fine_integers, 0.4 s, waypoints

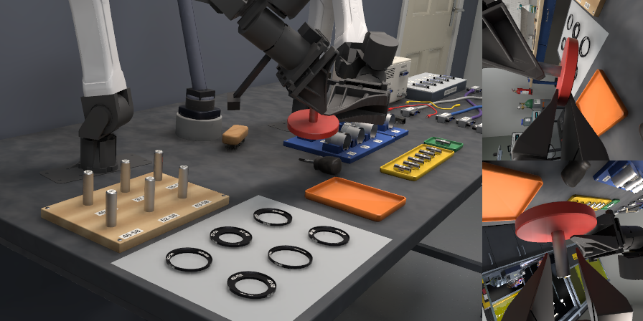R 342 -53 150, 38 75 -54, -80 56 22, 33. L 337 -8 123, 38 -89 -25, -11 22 -97, 12. Camera 940 -905 378, -63 71 -31, 73 68 8
34244,-5330,15028,-9209,20484,7768,3350,33674,-777,12258,-4790,22616,-17562,1182

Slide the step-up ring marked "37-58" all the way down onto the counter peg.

33837,-6647,15487,-8028,20995,7214,7481,33676,-779,12187,-4790,22616,-17562,176
